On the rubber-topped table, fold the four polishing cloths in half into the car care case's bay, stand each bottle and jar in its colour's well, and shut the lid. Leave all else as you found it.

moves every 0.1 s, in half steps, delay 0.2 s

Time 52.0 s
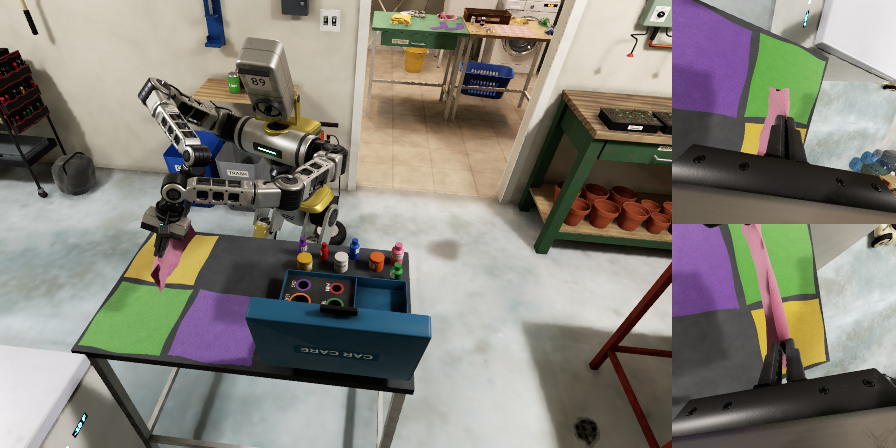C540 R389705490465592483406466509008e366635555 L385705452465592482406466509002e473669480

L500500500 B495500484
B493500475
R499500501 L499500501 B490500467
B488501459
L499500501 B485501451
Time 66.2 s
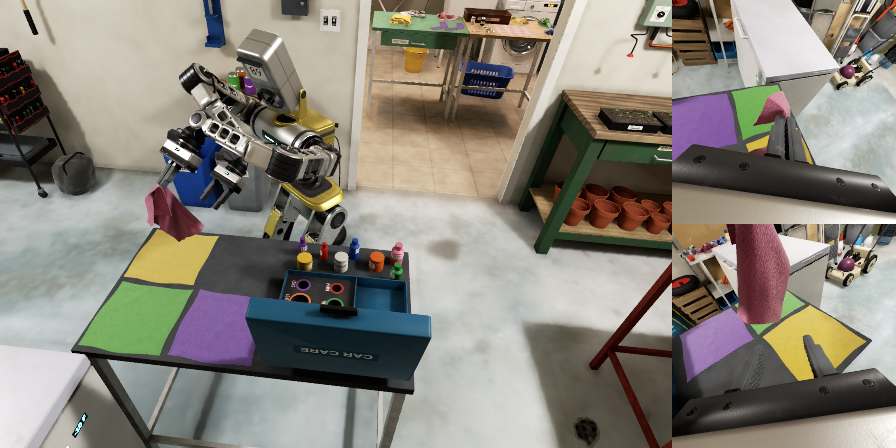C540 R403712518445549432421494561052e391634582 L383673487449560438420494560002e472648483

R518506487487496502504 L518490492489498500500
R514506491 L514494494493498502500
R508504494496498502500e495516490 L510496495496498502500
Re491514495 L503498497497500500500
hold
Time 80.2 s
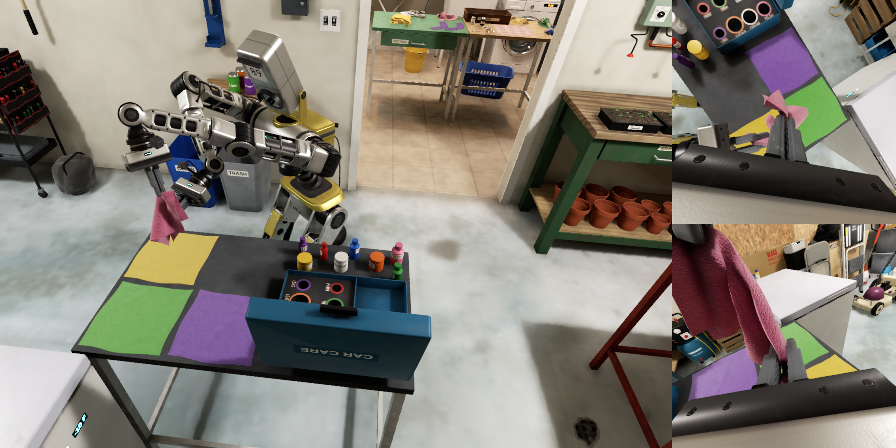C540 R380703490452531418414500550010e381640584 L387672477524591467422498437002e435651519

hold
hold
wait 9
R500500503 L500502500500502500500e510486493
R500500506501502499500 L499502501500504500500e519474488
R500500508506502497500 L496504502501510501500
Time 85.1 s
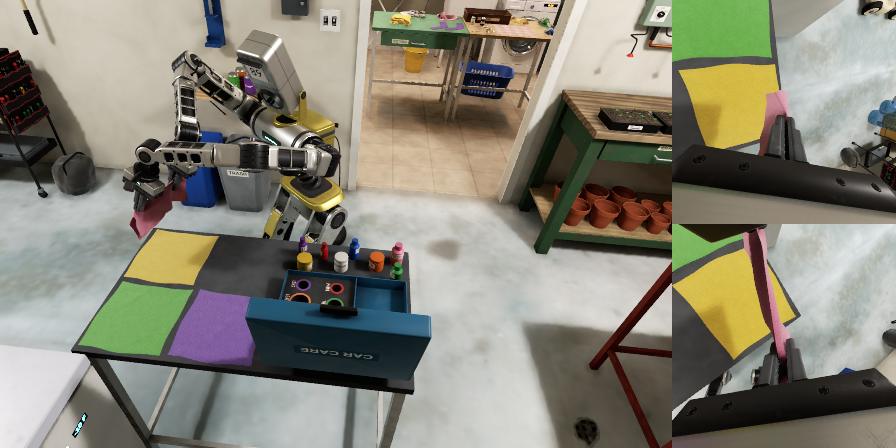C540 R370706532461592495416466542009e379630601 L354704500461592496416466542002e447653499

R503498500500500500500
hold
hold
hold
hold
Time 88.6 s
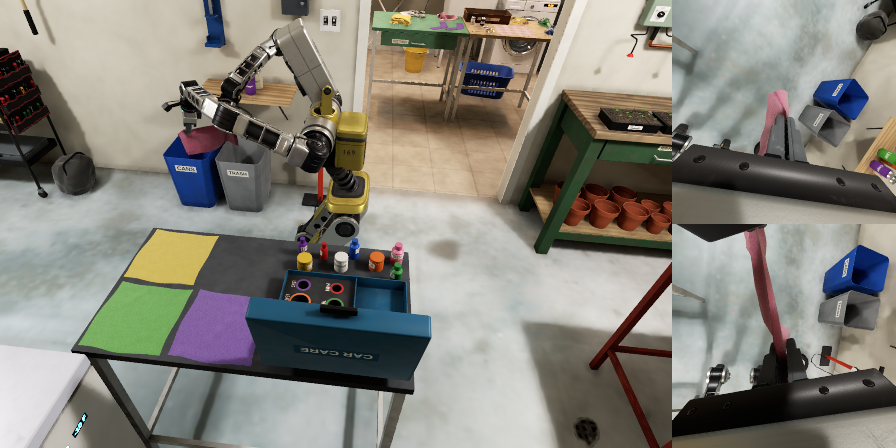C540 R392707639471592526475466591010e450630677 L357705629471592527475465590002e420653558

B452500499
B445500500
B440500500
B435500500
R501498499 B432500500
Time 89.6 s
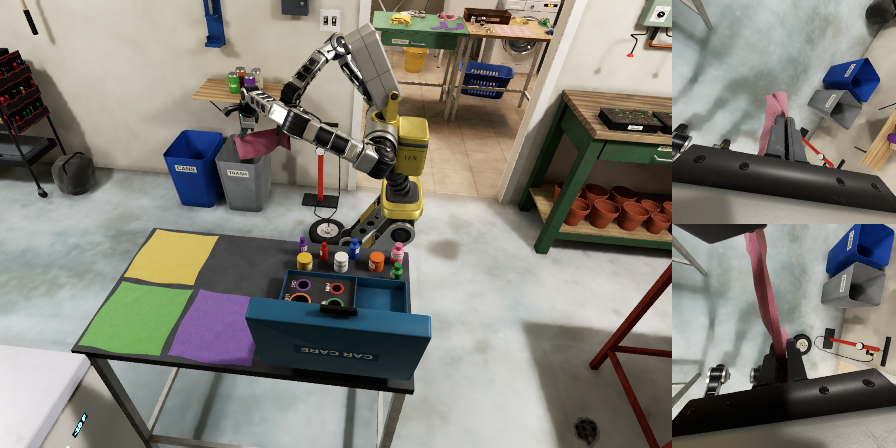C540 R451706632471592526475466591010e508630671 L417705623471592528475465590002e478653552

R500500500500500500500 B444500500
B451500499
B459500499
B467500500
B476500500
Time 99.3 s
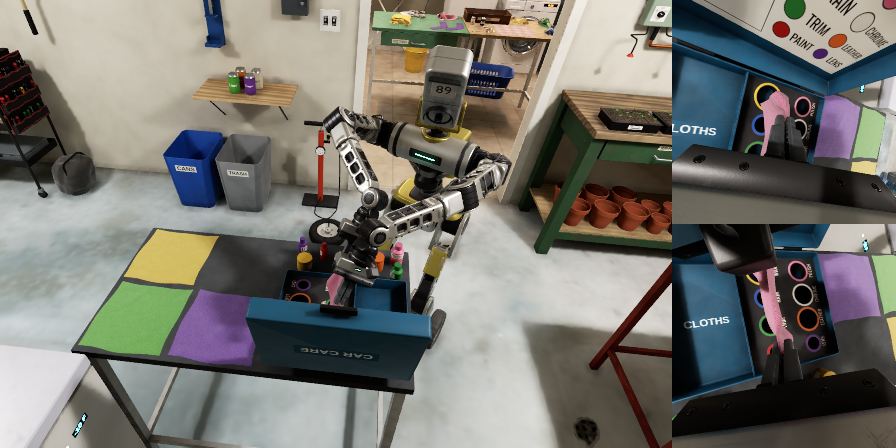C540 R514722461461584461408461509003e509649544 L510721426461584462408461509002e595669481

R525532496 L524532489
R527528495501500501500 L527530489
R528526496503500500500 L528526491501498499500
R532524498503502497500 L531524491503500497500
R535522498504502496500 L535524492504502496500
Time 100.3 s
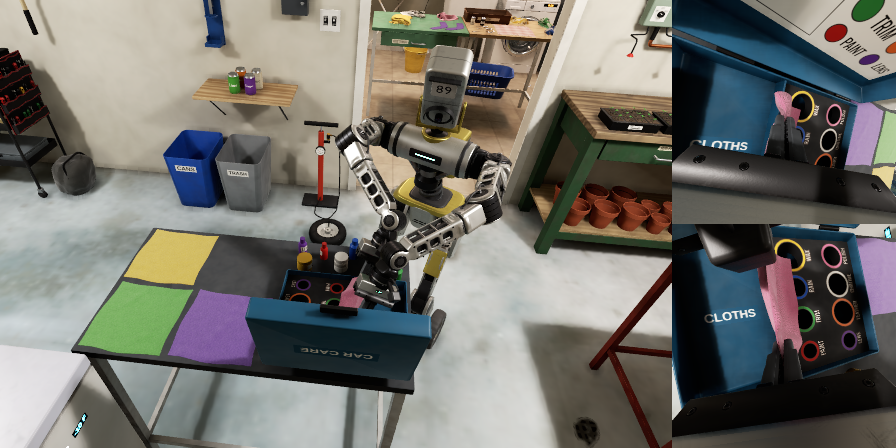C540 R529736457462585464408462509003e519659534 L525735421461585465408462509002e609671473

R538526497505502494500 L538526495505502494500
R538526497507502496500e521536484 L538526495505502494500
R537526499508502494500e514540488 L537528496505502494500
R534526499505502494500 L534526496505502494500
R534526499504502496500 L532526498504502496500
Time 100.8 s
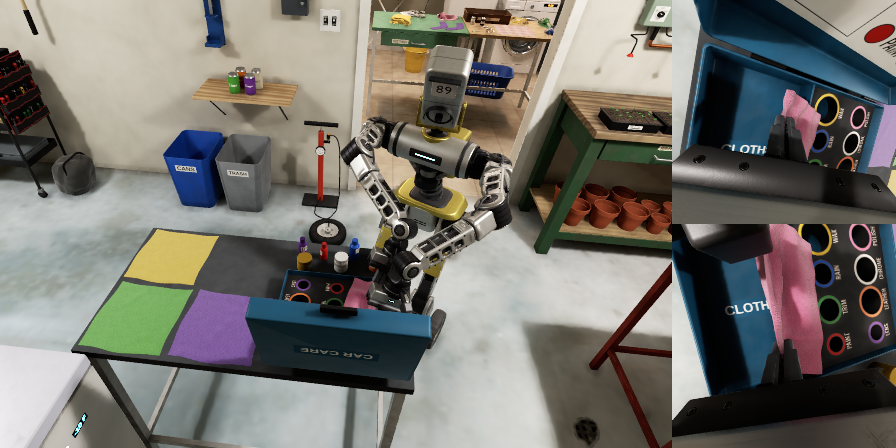C540 R539743456465589470406466509003e523668530 L535742420465589471406466509002e615673470

R531526499504502496500 L530524498504500496500
R530524498504502496500 L528524499504500496500
R527524498e515530495 L527524498
R527524498503500497500e513536495 L527524498503502497500
R523522499501500496500 L521522498503502497500
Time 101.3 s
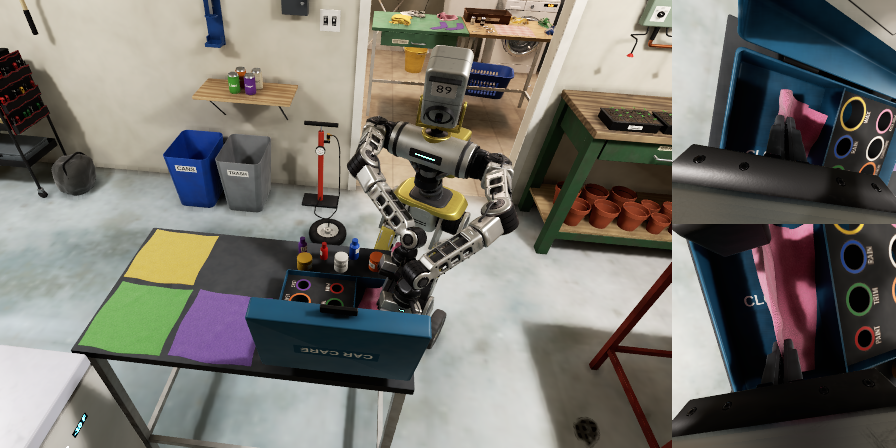C540 R547750456469592475405470509003e529675528 L544749419469592475405470509002e620675468

R520520499501500496500 L518520498503500497500
R514516500 L514516500
R510510498 L510510498
hold
hold
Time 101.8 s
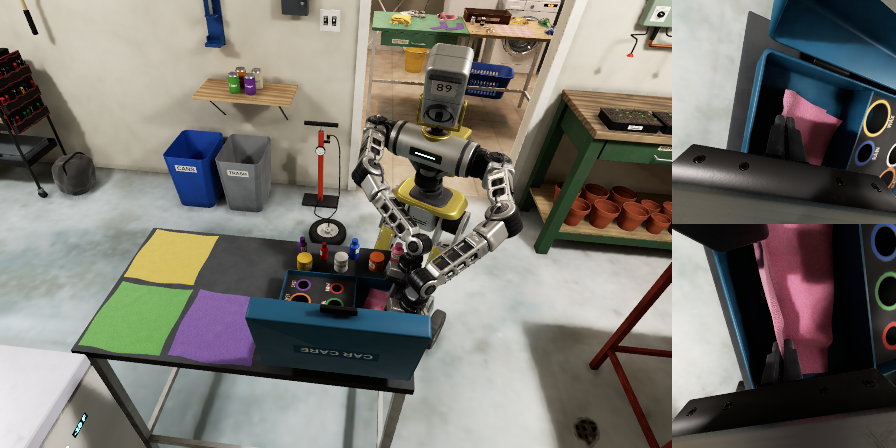C540 R553755455471593476404472509003e533682527 L549754419471593477404472509002e623677467

hold
R500500500501500499500 L501500499500500497500
R500500497 L504500496
R500502492501502499500 L505502491500500497500
R500502489501502496500 L508504488501500496500
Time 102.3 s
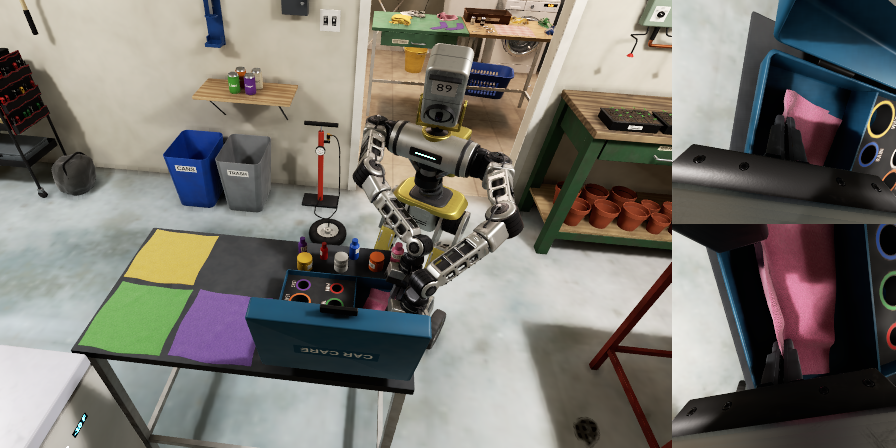C540 R553755455471593477404473509003e533682526 L550755419471593477404473509002e623677467

R498502490501500496500 L508504488503500494500
R498500490 L507504487500500494500
R500500492500500497500 L507504490
R500500494 L505502491500500497500
R498500496501500499500
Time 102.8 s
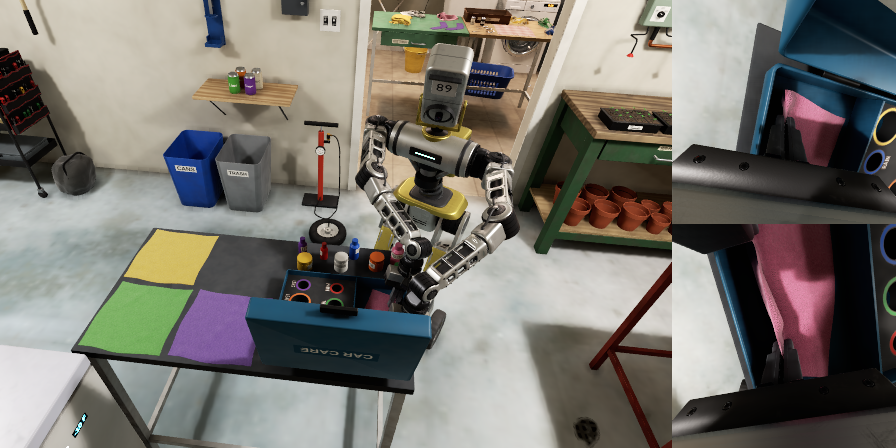C540 R553756452473594478404475509003e536684526 L552755416475594478403476509002e621679468

hold
hold
hold
R494502500500500503500
R490502502500500506500 L497500500
R483500503500500508500 L494500500
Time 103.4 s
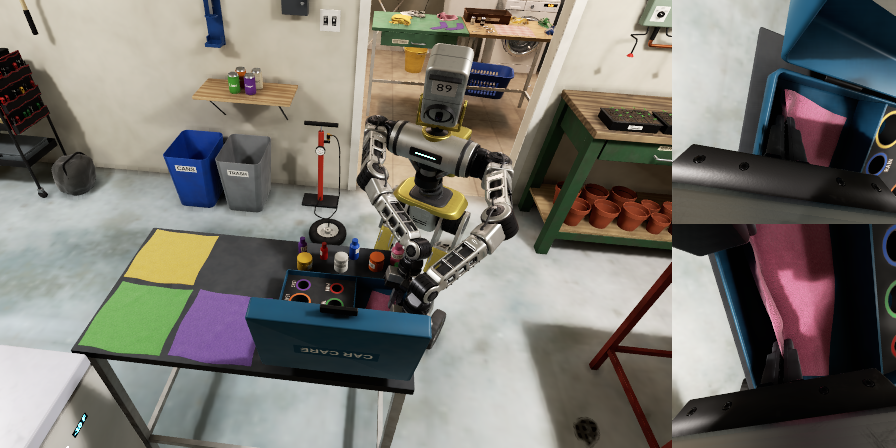C540 R553756452474594478403476509003e537685526 L553756415476594478403477509002e620680468

R479500502502500510500 L494502500
R480500501500500508500 L494502500
R487500502500500506513 L496500499500500500512
hold
R497500500
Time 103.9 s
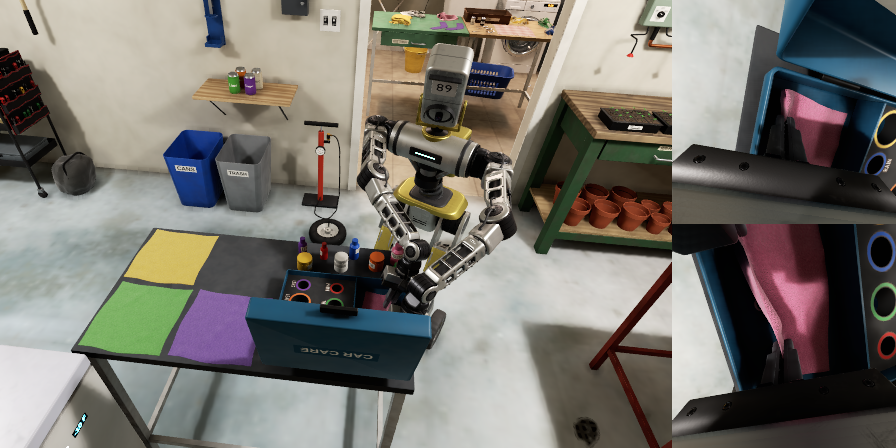C540 R549756452468592479405469509003e537685526 L551756415476595478403477509002e619680468

hold
hold
R500498500
R500494500 L501498501
R504488501 L503492503
R509482503500500500503 L504484501500500500503
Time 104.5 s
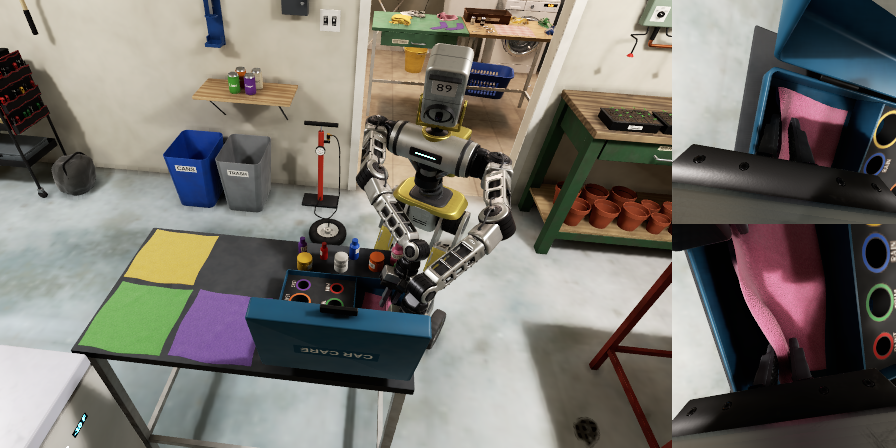C540 R548755452467592479406468509016e536684526 L551756415476595478403477509014e619680468

R514474505500500497500 L507476504
R519466507 L510470507500500497500
R520460508500500494500 L512462508
R521456509500500494503 L513460510501500499503
R514454511500500494500 L510458510
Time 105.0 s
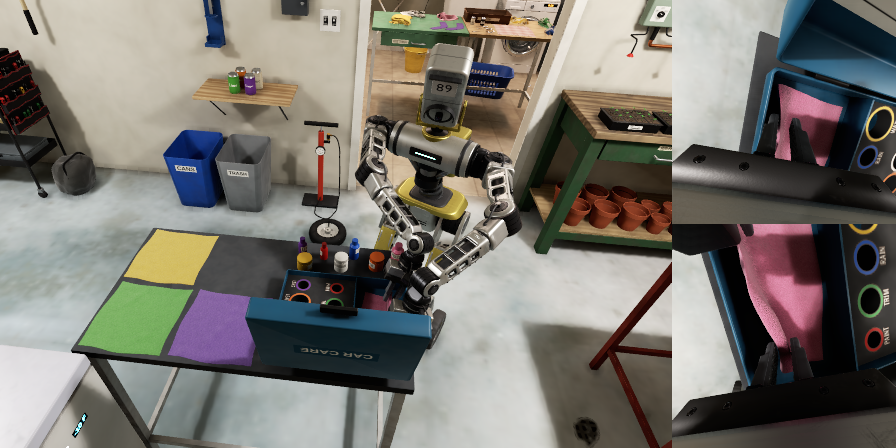C540 R552749453468592479405470509019e535680526 L553750416477595478403478509017e622676468

R510456512500500494506 L506458511499500499506
R505454513500500492500 L502454513498500496500
R499452516500500489505 L498452514500500494506
R496446518500500489500 L491446516501500493500
R495444523501500487506 L486442517501500490505
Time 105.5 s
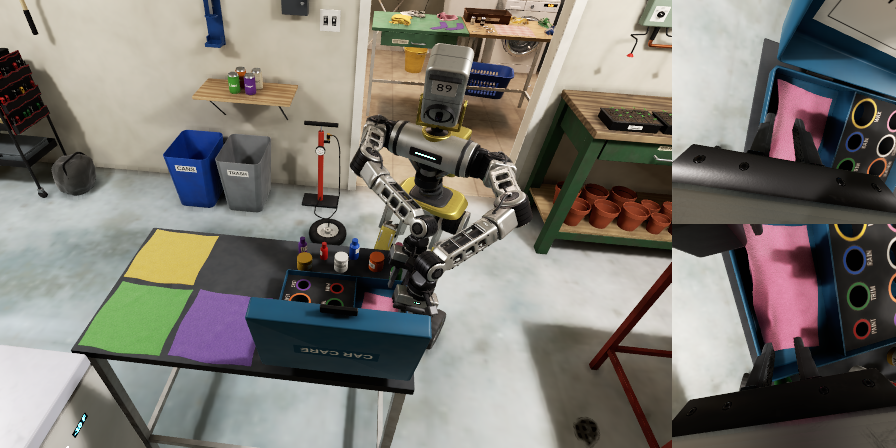C540 R555736456475594478403476509033e530672528 L555738419479595477402480509032e626668468

R494440524501500484500 L485438519501500487500
R491440524501502484505 L485438522502500486506
R492442523501502484500 L482438522501500487500
R494446521501500484506 L482442522501500487506
R492452520501500487500 L485450519501500487500
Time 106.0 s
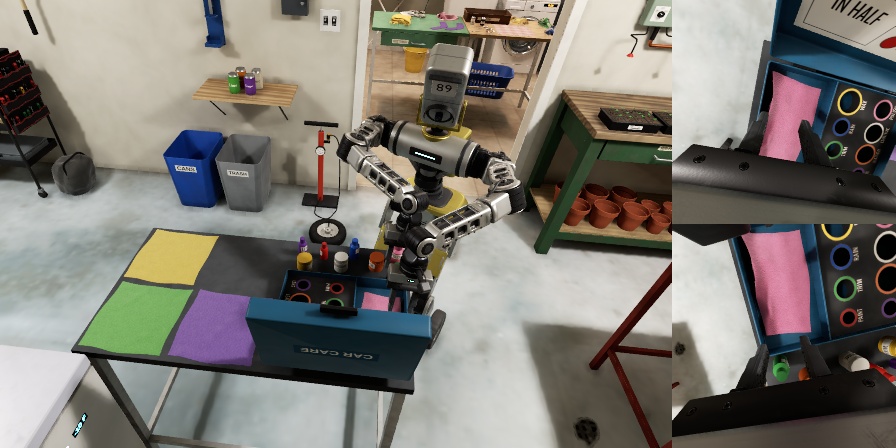C540 R553721463487597478401489510044e519663533 L551722424489597479401490509043e621660471

R492460517503500489505 L486456515501502490506
R496472513503500491500 L490470510501500493500
R497482509500500494500 L493480507501500496500
hold
hold
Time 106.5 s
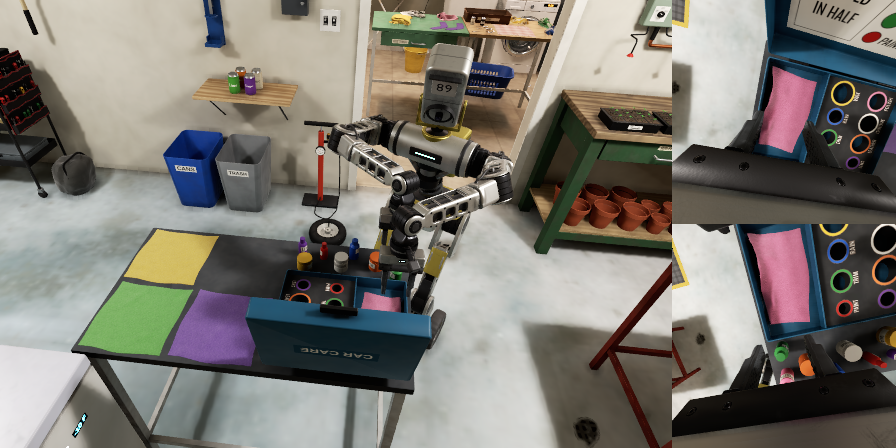C540 R551710467497598479400499510055e512659538 L548710429497598479400499509055e612655475

hold
hold
R500500500
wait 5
B500500498
B498500493
B496500485
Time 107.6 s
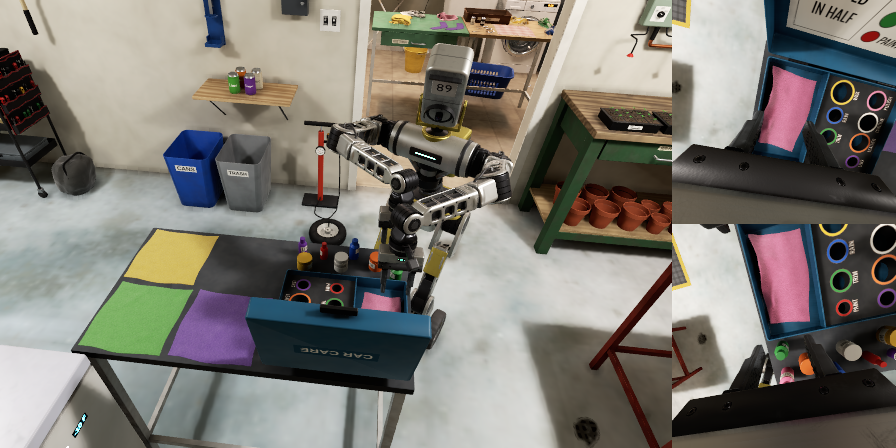C540 R551709468498598479400500510055e511658538 L547710429498598480400500510055e611655476

B494500475
R499500501 L497498500 B493500466
B491500458
L497500503 B489501451
R499498501 B487501443
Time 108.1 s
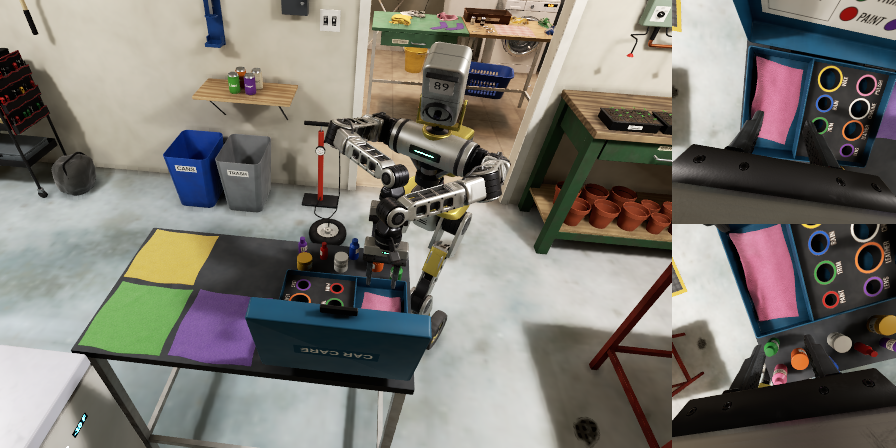C540 R543710474496598479402500518055e509658546 L536710436496598480402500518055e605655477

B486501437
R499500501 B485501432
L499500501 B484501427
B483501423
B482501420
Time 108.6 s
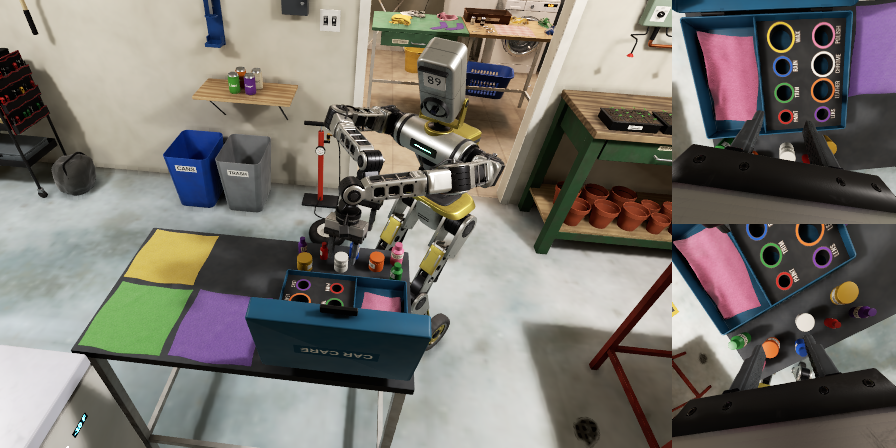C540 R525710496492598481408500540055e508658572 L509710460492598481408500540055e587655484

B481501418
L500500500 B481502417
B482502417
R500500500 B482501419
B482501421
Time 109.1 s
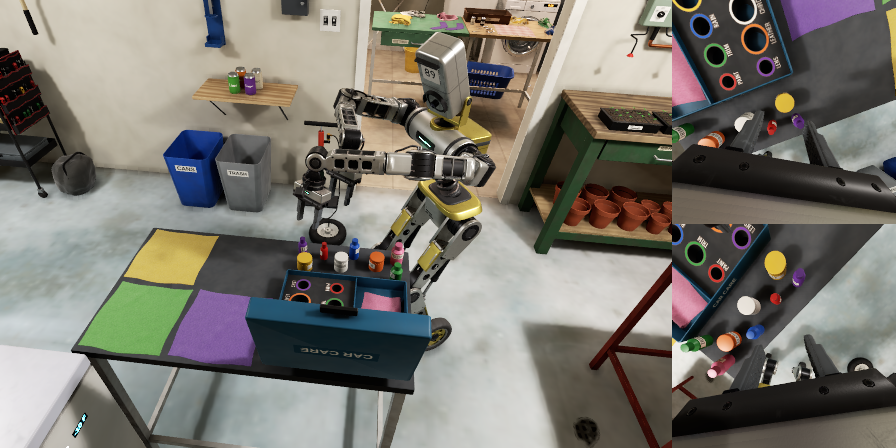C540 R509709529486598484425500566055e516658607 L483710500486598485425500566055e565655499

B483501423
B484501427
B485501432
B486501438
L500498497 B487501444
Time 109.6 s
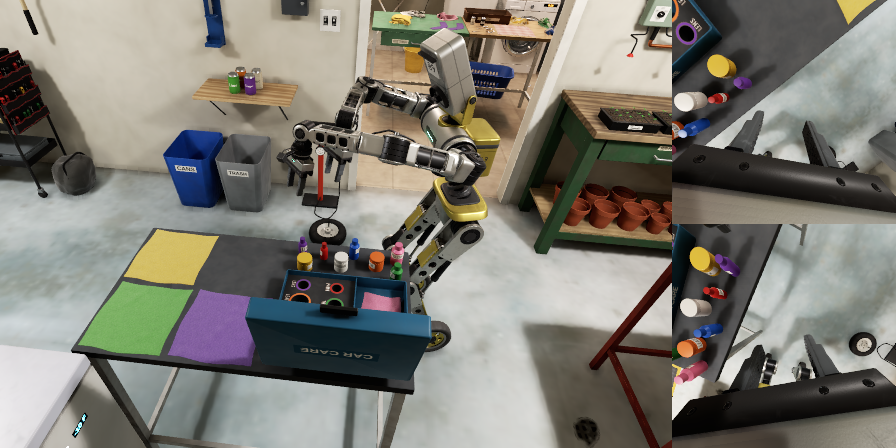C540 R504710564482598489446500584055e533658637 L471710543483598489446500584055e549655520

L500500497 B489501451
R500500497 B491500459
B493500467
L499500499 B495500476
L500500497 B497500485
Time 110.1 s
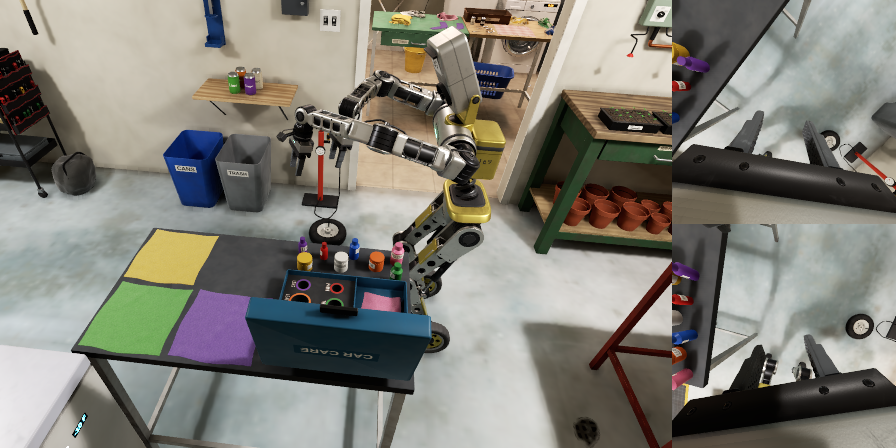C540 R507709586480598492463500593055e550658654 L470710572481598493463500593055e542655536

R500500497 B499500493
L500500497 B503500499
B509500501
B517500500
B525500500
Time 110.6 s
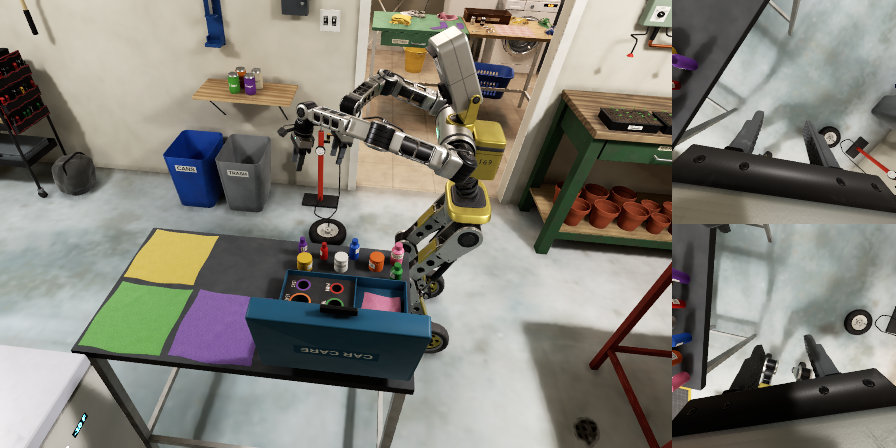C540 R507709591480598493467500594055e554658657 L470709578480598493467500594055e540655540

B532500500
B539500500
B545500500
B550500500
B555500500
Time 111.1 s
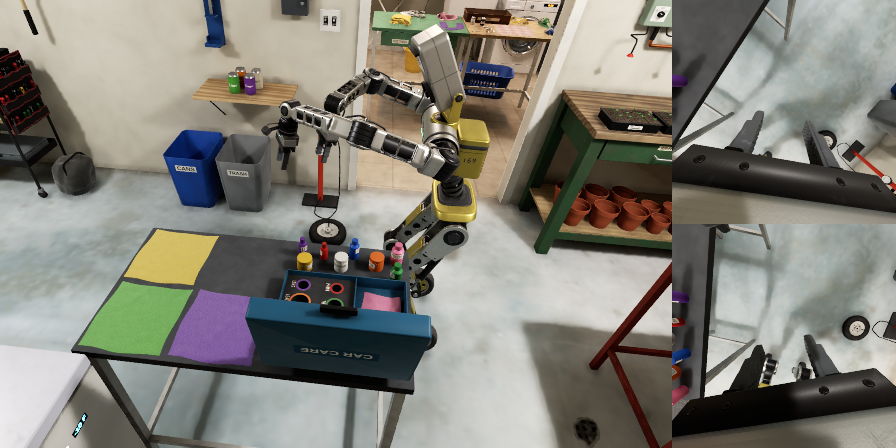C540 R491709593480598493467500594055e540658659 L454709580480598494467500594055e526655541

B560500501
B565500501
B568500500
B570500500
B571500501
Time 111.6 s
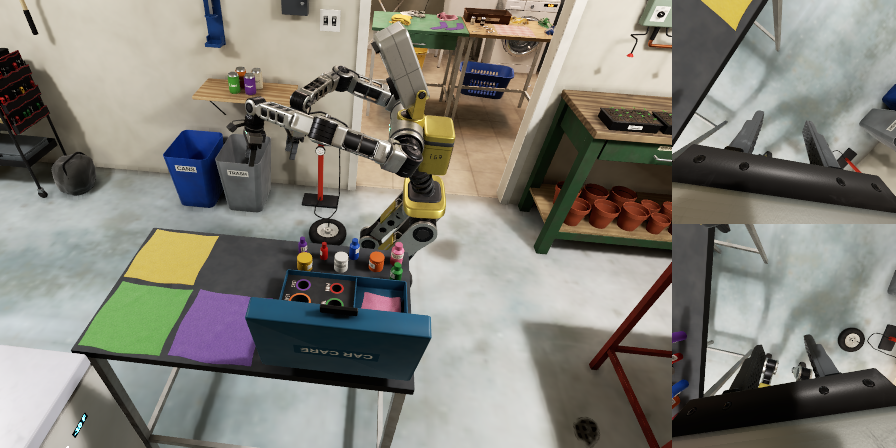C540 R459709597480598493467500594055e509658663 L422710584480598494467500594055e496655545

B572500501
B572500500
B572500500
B570500501
B568500501
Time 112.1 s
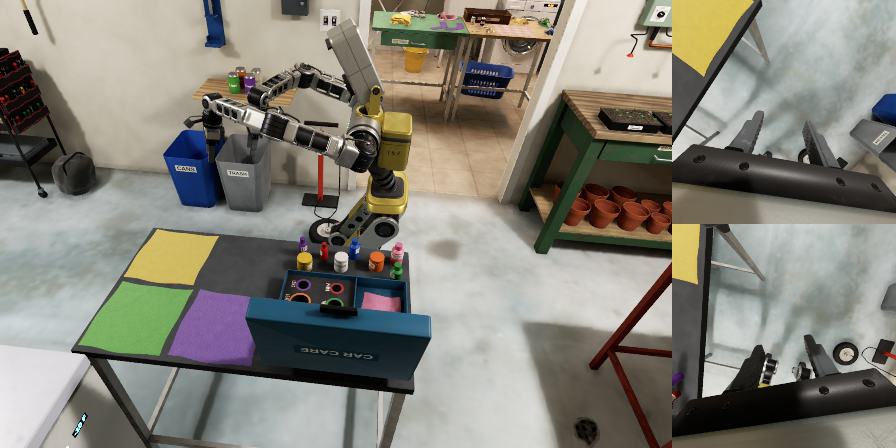C540 R421709602480598493467500594055e471658668 L384710589481598493467500594055e458655550

B565500500
B561500500
B557500500
B552500500
B546500500
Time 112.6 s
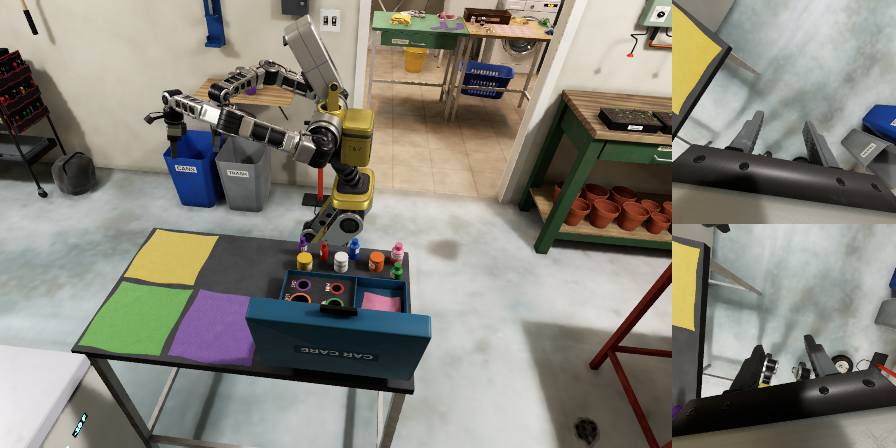C540 R386710606480598493466500594055e435658673 L349710593481598493466500594055e422655555

B539500501
B533500501
B526500500
B519500500
B511500500
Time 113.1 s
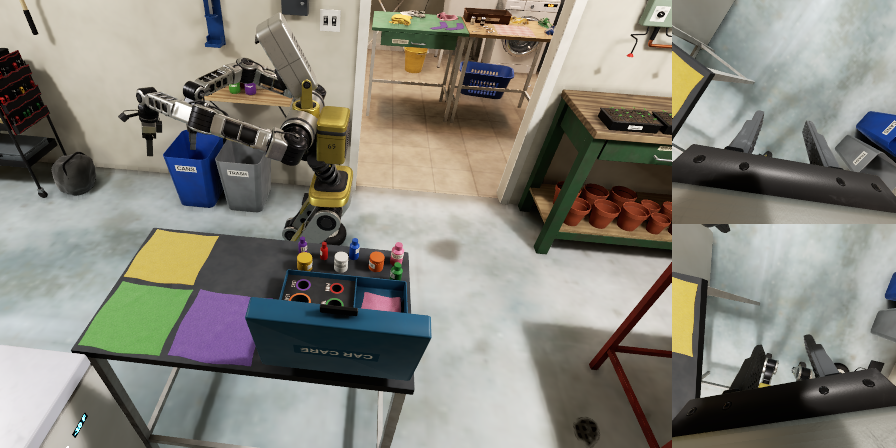C540 R364710609480598493466500594055e412658676 L327710596481598493466500594055e398655558

B505500501
B502500507
B503500517
B506500529
L498502496 B509501541
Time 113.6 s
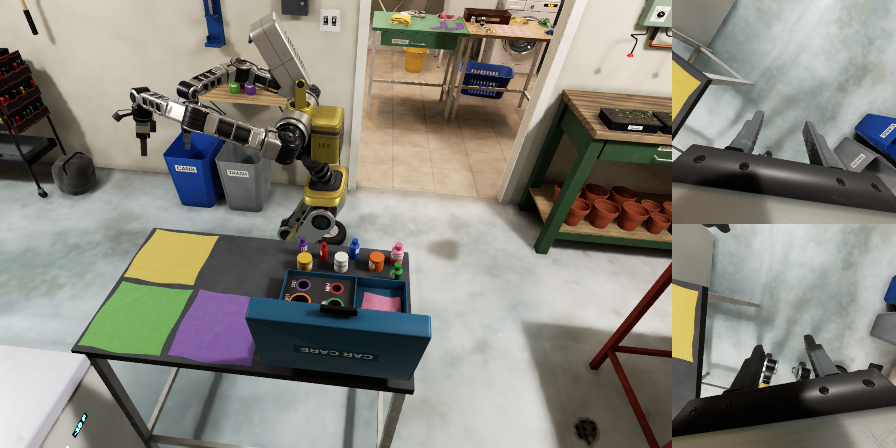C540 R360709608480598493465500594055e406658676 L323710594481598493465500594055e393655558

R500500497 B511501551
L500500497 B513501560
R500500497 B515500567
L500500500 B516501572
R500502500500498500500 B516501576
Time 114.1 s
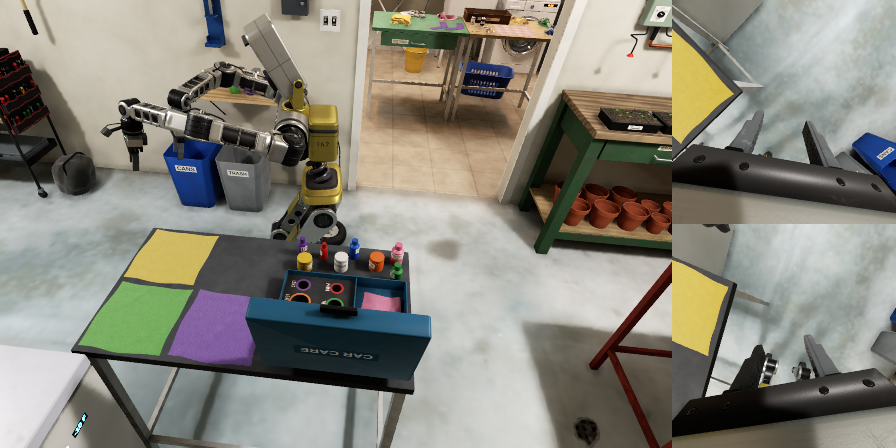C540 R357709586482598489449500586055e392658663 L324710566482598490449500586055e399655544

R501500499 L501500499 B516501579
B516501579
B516501577
B516501574
B515501569
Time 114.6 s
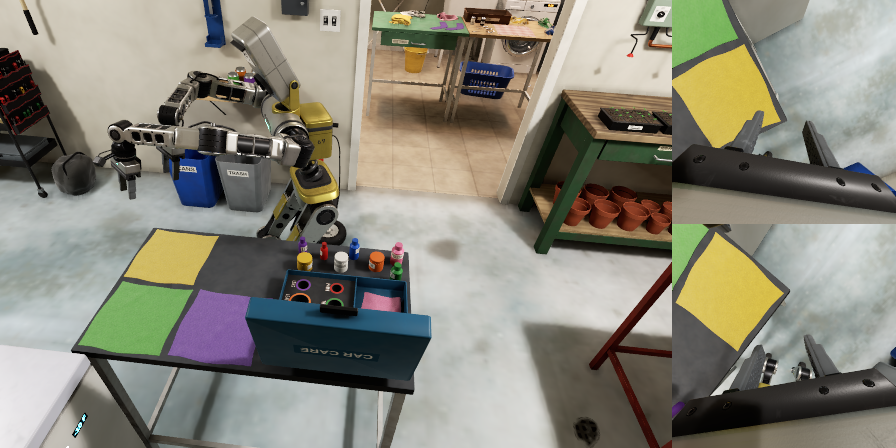C540 R362709551486598484426500567055e374658635 L336710522486598485426500568055e413655523

B513501562
B511501553
B509501544
R499500501 L499500501 B507500533
B505500522
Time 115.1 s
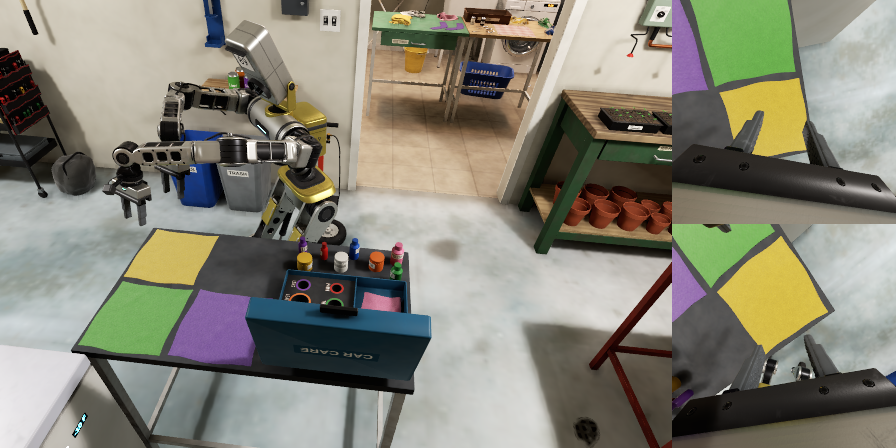C540 R373709525490598482412500548055e365658608 L354710491490598482413499549055e430655509

R497500503 B502500510
R497500503500502500500 L497498503
hold
hold
L501502499
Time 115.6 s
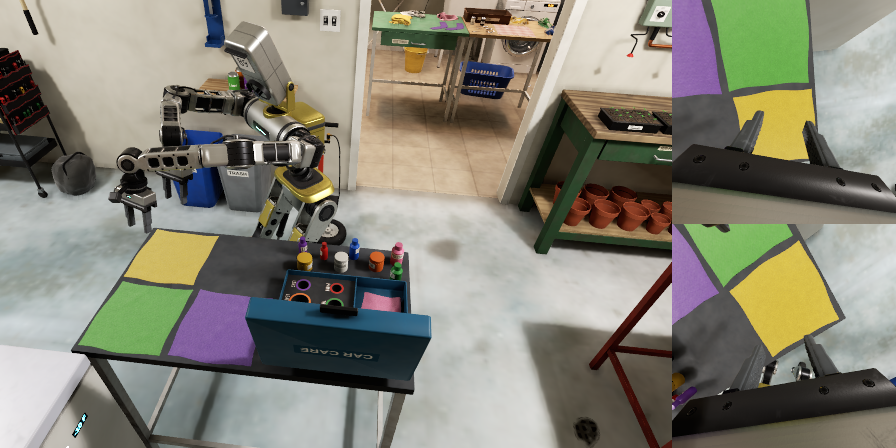C540 R376709520491598481410500544055e363658600 L359709484491598482410500544055e436655506

hold
hold
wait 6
R499508501500498500500 L501508501500498500500
R499516501500494500503 L504516501500496500503
R496528504500492500500 L507528501500492500500
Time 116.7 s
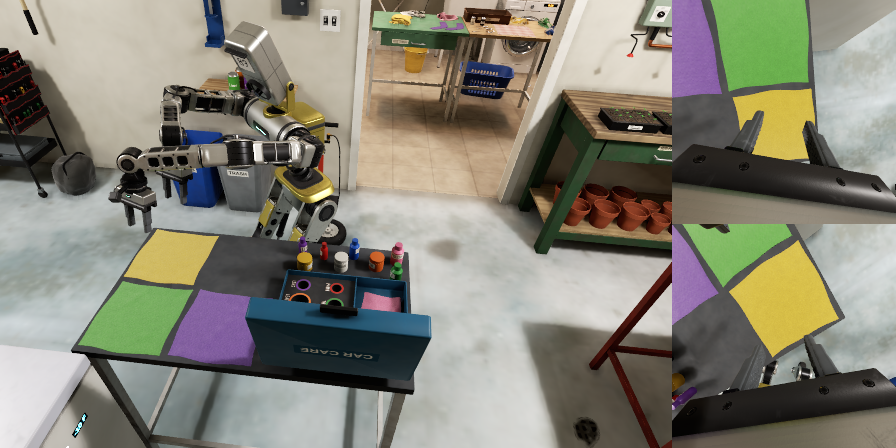C540 R376710520491598481410500544055e363658600 L359710485491598482410500544055e435655506

R495540506500488500500 L510540501500488500500
R493552507500484500500 L513552501500484500500
R495560509501482499500 L516560501500482500500
R495564509500482500500 L517566502500480500500
R493570510500480500503 L516570504500480500500
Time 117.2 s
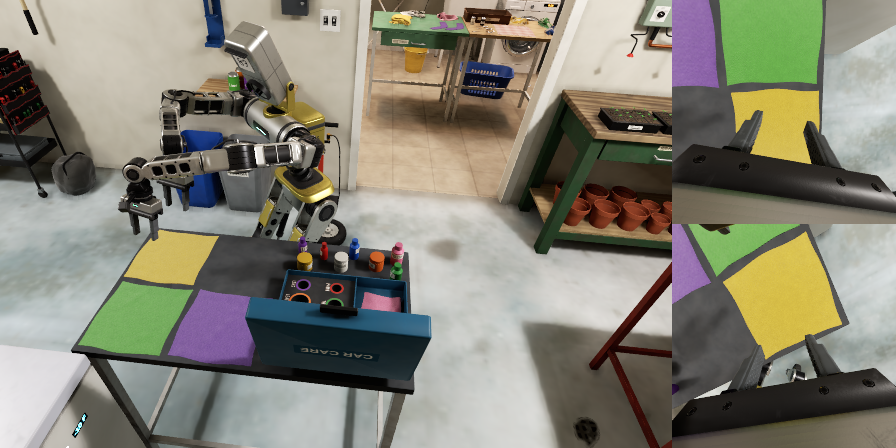C540 R375720521493598480406500534058e360663601 L362720485493598481406500534058e437657504

R493572510500480500500 L516572501500480500503
R493572507500482500500 L516570501500482500500
R495570506500484500500 L514570502500484500500
R496566507500486500500 L511566503500486500500e497538492
R496558507500490500500 L509558503500490500500e498536493
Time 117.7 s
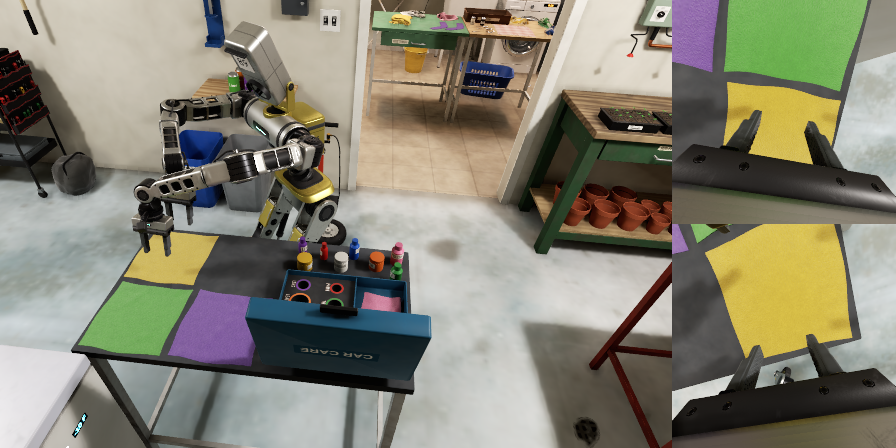C540 R373739523497598480401500517061e356673603 L366739485496598480401500517061e437664501

R497550503500494500500 L506550500500494500500
R499544501500496500500 L503542500499496499500
R500538500 L500538500
R500532500 L500532500500500500500
R500526500 L500528500
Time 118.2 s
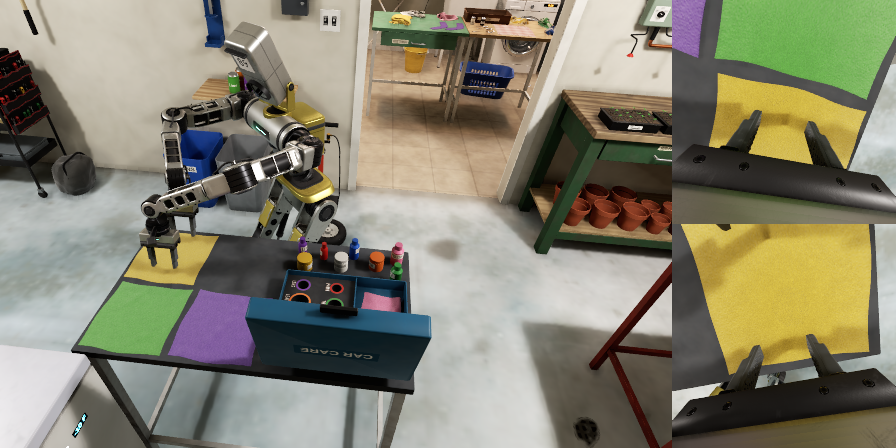C540 R373753525498598480400500509061e355681604 L368753486498598479400500509061e436672501

R500520500 L500520500
R500514500 L500514500
R500510500 L500508500
R500506500 L500506500
R500504500
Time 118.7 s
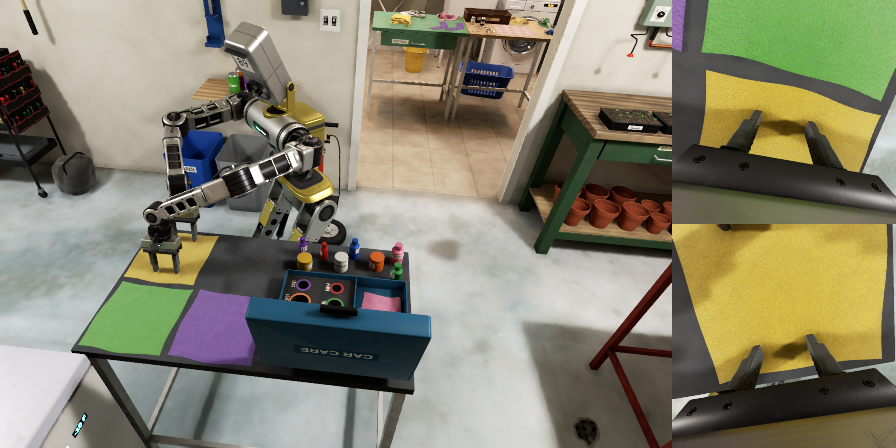C540 R373759525498598479400500509061e356685603 L368759486498598479400500509061e435676501

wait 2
R500504500500500500490 L500506500500500500490
R500504500500500500490 L500506500500500500490
R500504500500500500503 L500506500500500500490
hold
R500504500500500500490 L500506500501500499493
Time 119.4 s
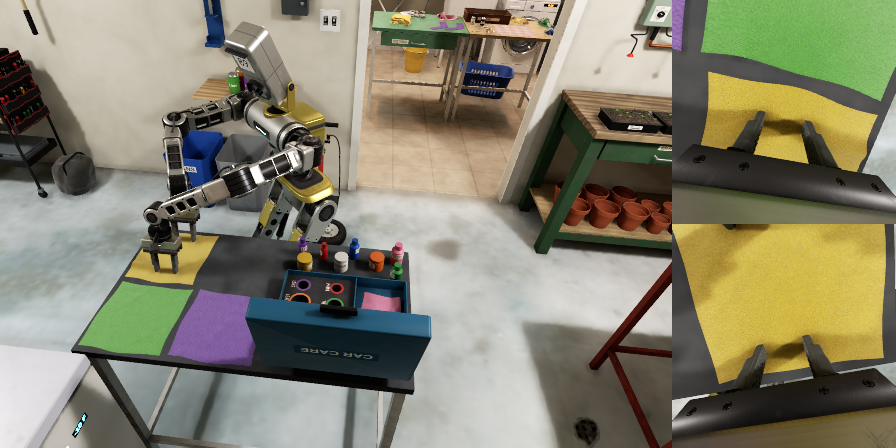C540 R373759524498598479400500509051e356685603 L368759486498598479400500509052e435676501

R500504500500500500490
R500504500501500499490
hold
R500504500500500500493 L501506499500500500490
L501506499500500500490
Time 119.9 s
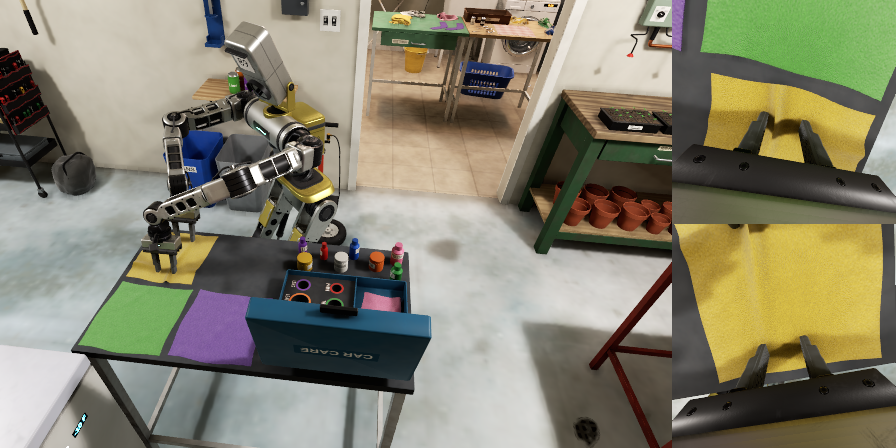C540 R373759524498598479400500509043e356685603 L368759486498598479400500509044e434676501

L503506500500500500503
hold
hold
R500504500503502500490 L503506500501500499490
R500504500503502500490 L503506500501500499490
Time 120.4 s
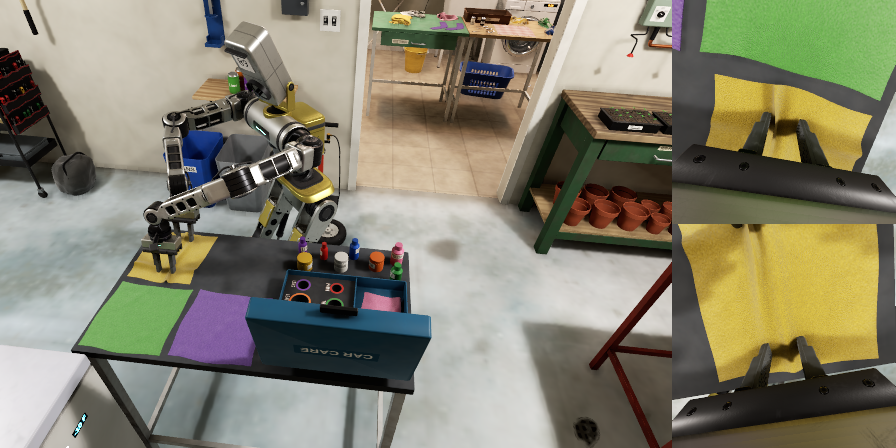C540 R373759524498598479400500509036e356685603 L367759486497598479400499509037e435676501

R500504500500500500503 L503506500499500499490
L500506500
hold
hold
R500504500500500500490 L500506500501500499491
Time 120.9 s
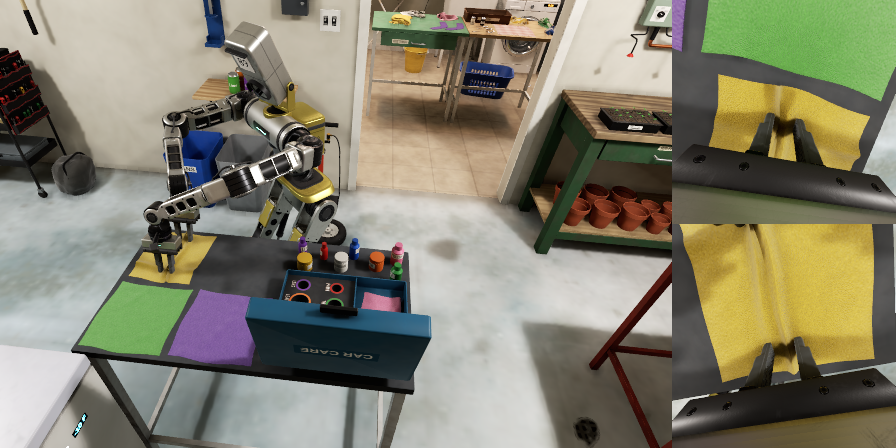C540 R373759524498598479400500509029e356685603 L368759486498598478400500509027e435676501

R500504500500500500490
hold
L503506500500500500503
R499504501501500499490 L503506500500500500490
R499504501501500499490 L503506500500500500490
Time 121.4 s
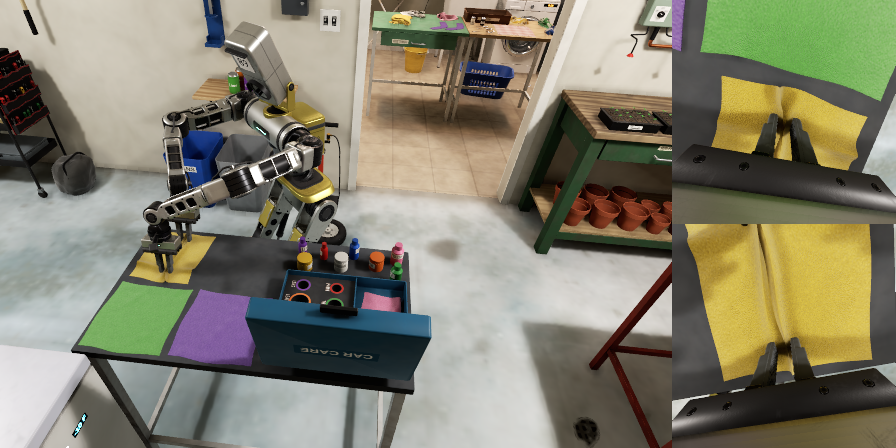C540 R373759524498598479400500509020e356685603 L367759486498598479400500509019e434676501

L500506500
L500506500501500499503
R500504500501500501495 L500506500501500499495
R500504500501500501495 L501506499500500500494
R500504500500500500495 L501506499500500500495
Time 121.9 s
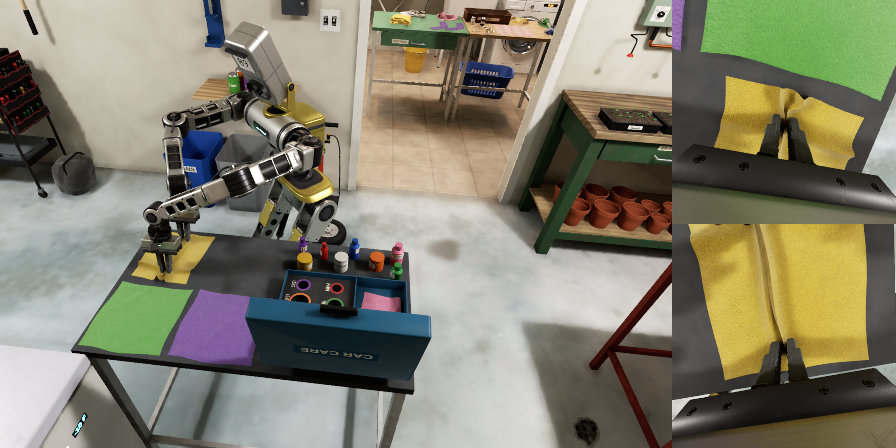C540 R373759524498598479400500509011e356685603 L368759486498598479400500509011e435676501

hold
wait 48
R503500500 L501500499
R503492500 L503494500
R503482500 L500482500
R500470500 L500470500
